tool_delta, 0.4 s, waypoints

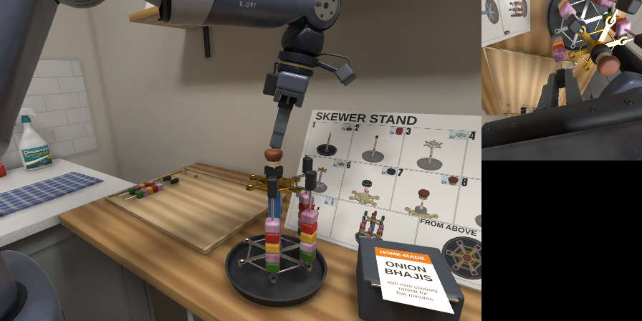R 62 119 498, -25 97 4, -16 0 -99, 13. Base. Camera 1272, -1 30 95, 100 5 0

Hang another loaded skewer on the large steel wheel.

R503502516501500501494 B500500500
